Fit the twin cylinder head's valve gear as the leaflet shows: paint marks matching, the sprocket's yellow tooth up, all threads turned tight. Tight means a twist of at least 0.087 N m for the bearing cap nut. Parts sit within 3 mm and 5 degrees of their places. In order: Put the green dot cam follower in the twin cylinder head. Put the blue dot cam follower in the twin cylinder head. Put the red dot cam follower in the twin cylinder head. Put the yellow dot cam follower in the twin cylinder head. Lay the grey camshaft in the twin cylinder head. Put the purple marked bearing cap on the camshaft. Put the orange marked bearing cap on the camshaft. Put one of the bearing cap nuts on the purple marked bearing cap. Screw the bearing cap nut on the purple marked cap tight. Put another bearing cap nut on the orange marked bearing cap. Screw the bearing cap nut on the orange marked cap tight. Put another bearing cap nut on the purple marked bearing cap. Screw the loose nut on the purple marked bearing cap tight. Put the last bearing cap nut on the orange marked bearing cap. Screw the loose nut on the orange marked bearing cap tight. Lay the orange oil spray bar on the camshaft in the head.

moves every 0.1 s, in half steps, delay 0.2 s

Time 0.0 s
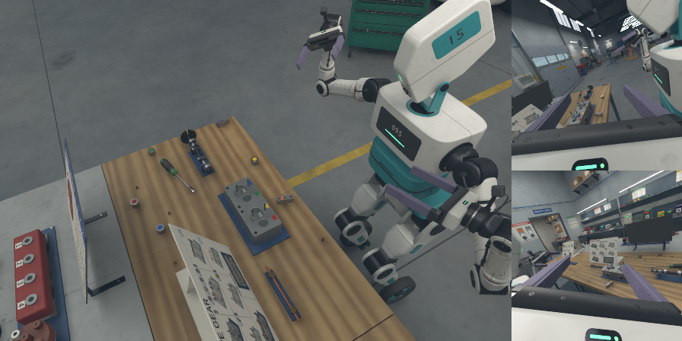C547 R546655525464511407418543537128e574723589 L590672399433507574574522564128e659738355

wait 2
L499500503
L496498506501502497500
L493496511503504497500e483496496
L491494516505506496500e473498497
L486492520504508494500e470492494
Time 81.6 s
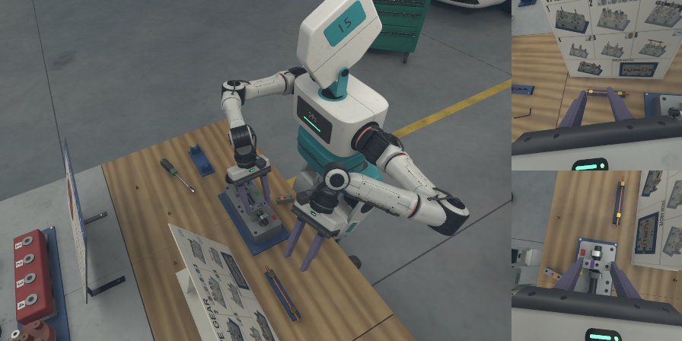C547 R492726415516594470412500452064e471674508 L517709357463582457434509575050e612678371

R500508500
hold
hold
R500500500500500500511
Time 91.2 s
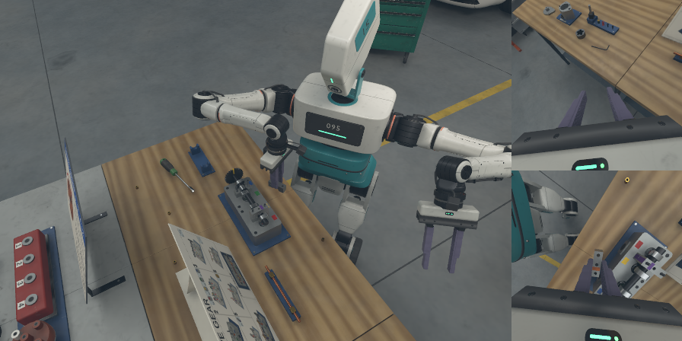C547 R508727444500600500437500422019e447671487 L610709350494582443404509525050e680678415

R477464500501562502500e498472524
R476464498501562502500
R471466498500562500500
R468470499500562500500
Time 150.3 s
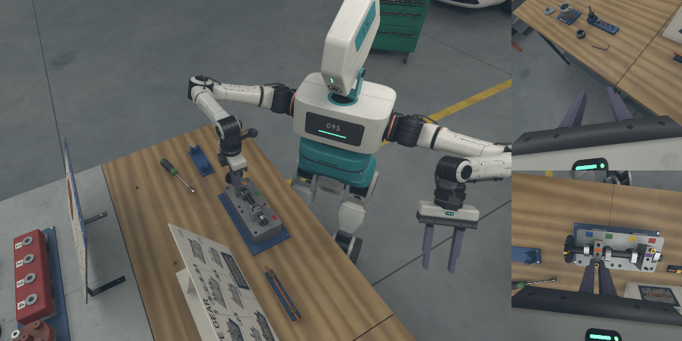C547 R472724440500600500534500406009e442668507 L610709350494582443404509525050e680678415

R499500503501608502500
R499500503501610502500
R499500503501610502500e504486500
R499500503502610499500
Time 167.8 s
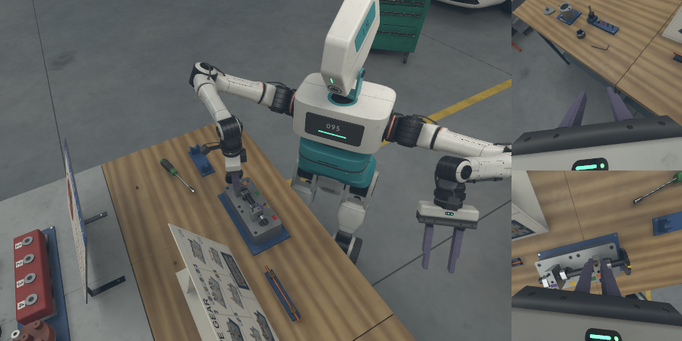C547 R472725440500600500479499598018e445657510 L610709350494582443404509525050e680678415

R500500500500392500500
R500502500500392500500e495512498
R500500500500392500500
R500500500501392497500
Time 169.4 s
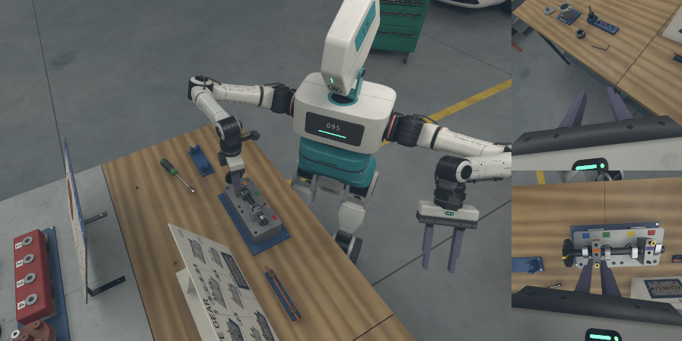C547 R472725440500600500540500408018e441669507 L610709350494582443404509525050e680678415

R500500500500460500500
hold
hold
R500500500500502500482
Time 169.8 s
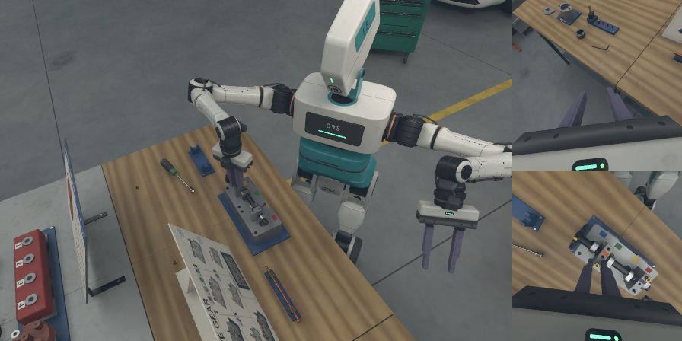C547 R472725440500600501584500446018e441670507 L610709350494582443404509525050e680678415

hold
hold
hold
hold
hold
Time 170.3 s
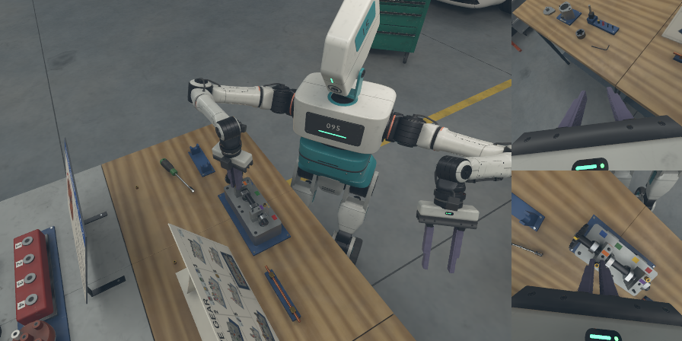C547 R472725440500600501584500446010e441670507 L610709350494582443404509525050e680678415

R498500501500524500500
R498500501501566502500e501490504
R498500501501596502500
R498500501501604502500
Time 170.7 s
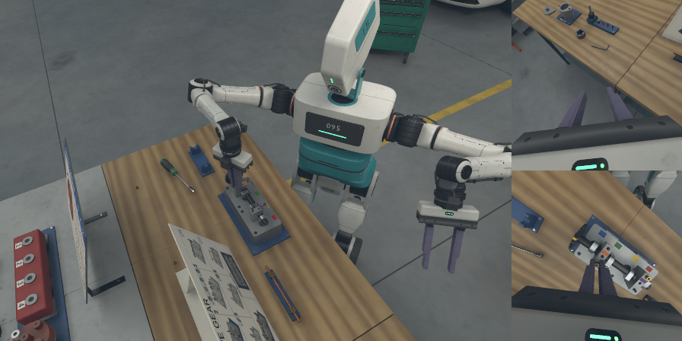C547 R472725440500600500580500440009e441670507 L610709350494582443404509525050e680678415

R498500501501606502500e502488506
R499500503501606502500
R499500503501606502500
R499500503501606502500e504486505
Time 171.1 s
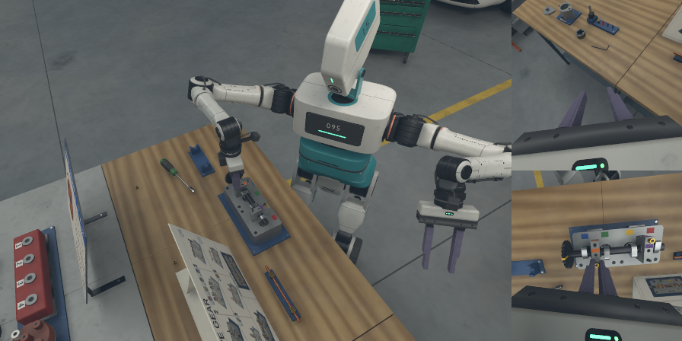C547 R472725440500600501516501401009e442668507 L610709350494582443404509525050e680678415

R499500503501604502500
R499500503501604502500
R499500503500606500500
R499500503500606500500e504484505
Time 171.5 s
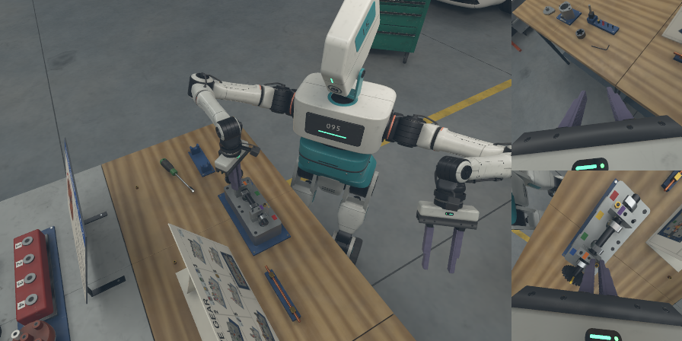C547 R472725439500600500439500420009e442665508 L610709350494582443404509525050e680678415

R499500503501606502500
R499500503501606502500
R499500503503606501500
R500500504502604499500e508484503
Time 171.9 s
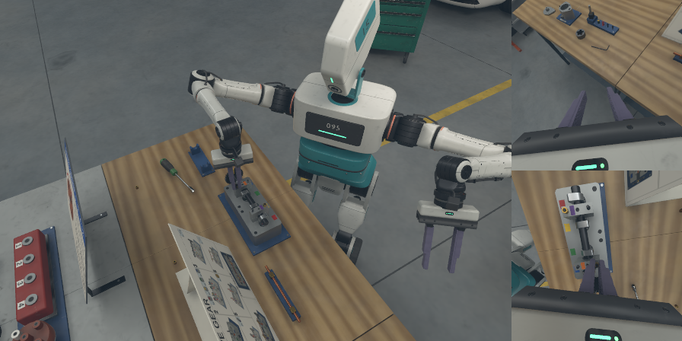C547 R472725439500600500401500489009e443663509 L610709350494582443404510525050e680678415

R500500504500604500500
R501500502501606502500
R501500502503606501500
R501500502503606501500e507480502
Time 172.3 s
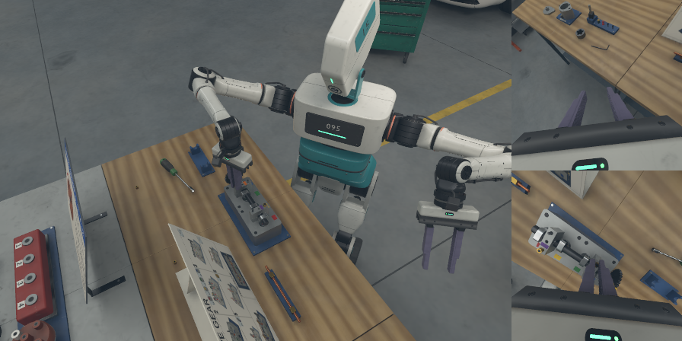C547 R472725439500600500423500564009e444660510 L610709350494582443404509525050e680678415

R501500502501604502500
R501500502500604500500
R501500502500606500500e510482503
R501502502500606500500
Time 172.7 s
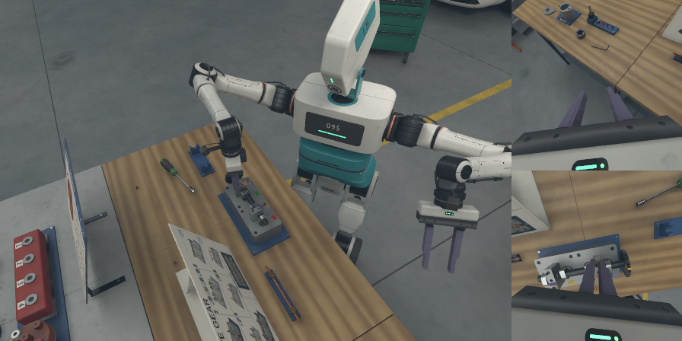C547 R472725440499600500494500600009e446657510 L610709350494582443404510525050e680678415

R501500502500582500500
R501500502502538499500
hold
hold
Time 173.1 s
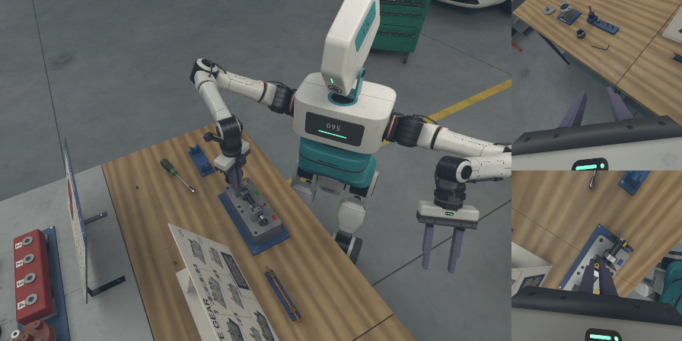C547 R472725440500600500563501578011e447654510 L610709350494582443404509525050e680678415

R501500502500500500515
hold
hold
hold
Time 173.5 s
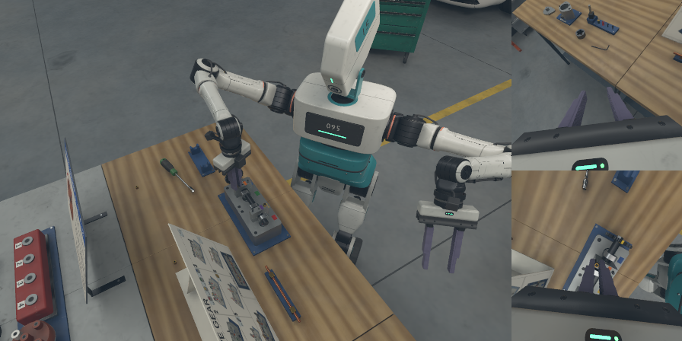C547 R472725440500600500566500575011e447653510 L610709350494582443404510525050e680678415

hold
hold
R499484498
R497466497500498500500
R489454487496488501500
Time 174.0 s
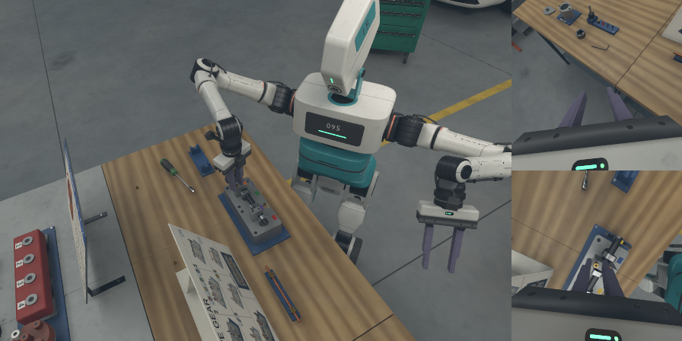C547 R472725440500600500566500575025e447653510 L610709350494582443404510525050e680678415

R477452472491476504516
R461468455486460508500
R450490440482448509500e496508495
R446508435481444512500
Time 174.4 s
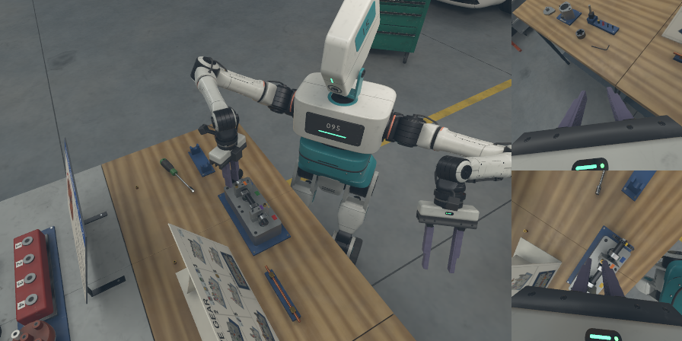C547 R468715435498600495555505583025e448652511 L610709350494582443404509525050e680678415

R446520435480442516500
R446528437479444519500
R447532439480444520500
R447534439481444522500
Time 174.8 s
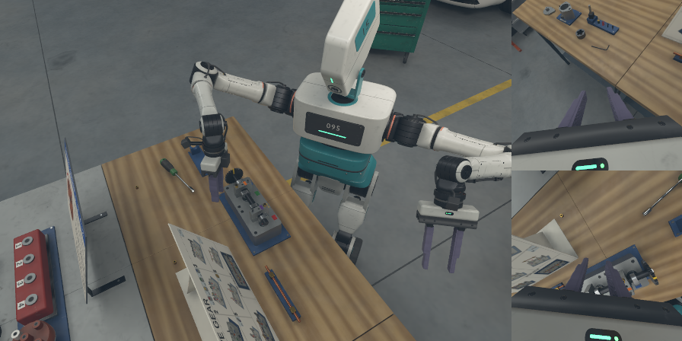C547 R456717421494598480513521597041e446655509 L610709350494582443404509525050e680678415

R449534438481446524500
R449536438483446528500e492524495
R449534438483448530500e493524492
R450534440484448532500e493526492
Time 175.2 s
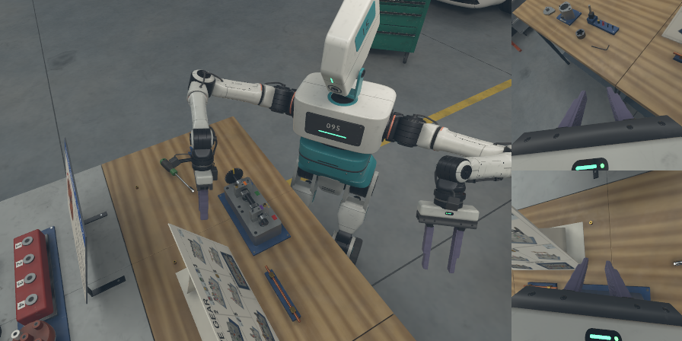C547 R444725408489592464468531589041e443662507 L610709350494582443404509525050e680678415

R450534440483450534500
R450534440484452536500
R450532440484452538500
R450534440485452540500
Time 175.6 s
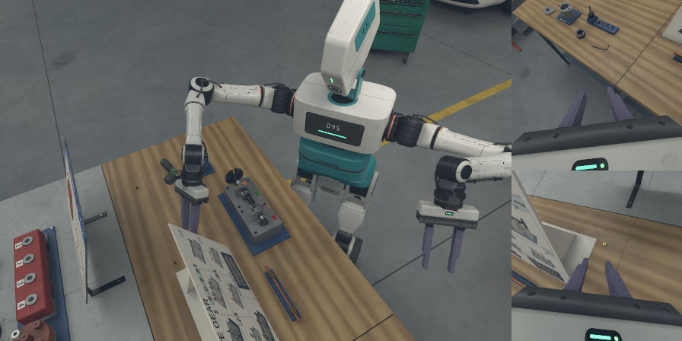C547 R432733395484584449429527566041e442668505 L610709350494582443404509525050e680678415

R453536443487456539500
R465540458489468532500
R479542474492478524500
R491526488496488512500
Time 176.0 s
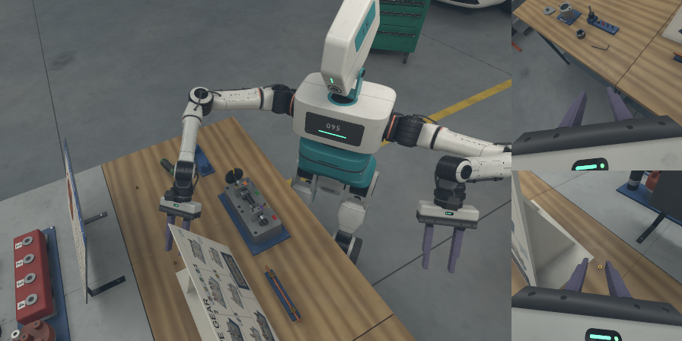C547 R421740382481574436407507535041e441676500 L610709350494582443404510525050e680678415

R497508497
R500500500
hold
R500504500
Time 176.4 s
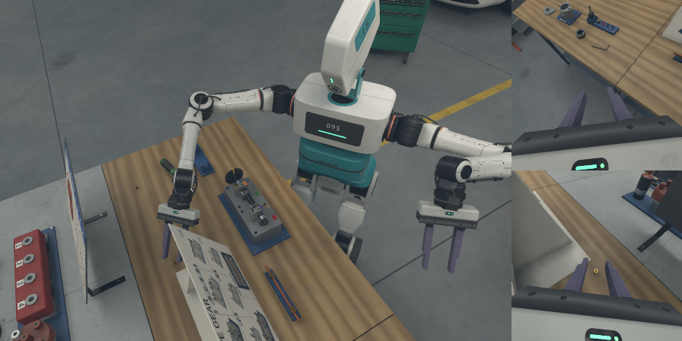C547 R419745380480571432404500528041e441679498 L610709350494582443404509525050e680678415

R498516501498500501500
R498528501
R498534501500502500500e502506493
R498530501e502506493
R500516500e501502497
